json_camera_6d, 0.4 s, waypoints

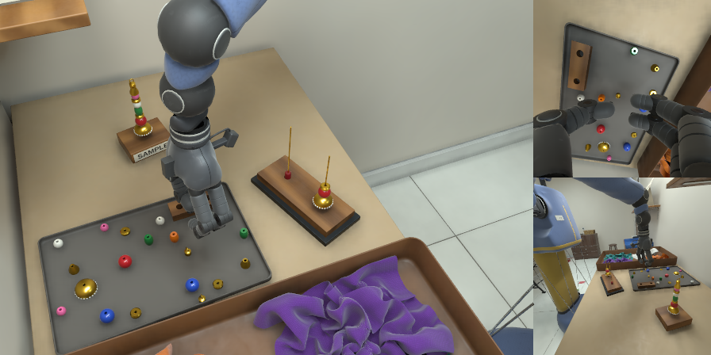R -123 68 894, -5 73 69, 58 58 -57, 20, tips 0 -22 159, 15 20 160, -15 20 160. Base. Camera 820, 1 -66 -75
{"arm": {"position": [-0.123, 0.068, 0.894], "rotation": [0.812, -0.372, 0.451, 0.582, 0.578, -0.571], "gripper": 0.020, "thumb": [0.000, -0.022, 0.159], "index": [0.015, 0.020, 0.160], "middle": [-0.015, 0.020, 0.160]}, "base": [0.000, 0.000, 0.000]}

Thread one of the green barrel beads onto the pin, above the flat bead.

{"arm": {"position": [-0.230, 0.105, 0.947], "rotation": [0.881, -0.243, 0.405, 0.462, 0.623, -0.631], "gripper": 0.019, "thumb": [0.000, -0.022, 0.159], "index": [0.015, 0.021, 0.160], "middle": [-0.015, 0.020, 0.160]}, "base": [0.000, 0.000, 0.000]}
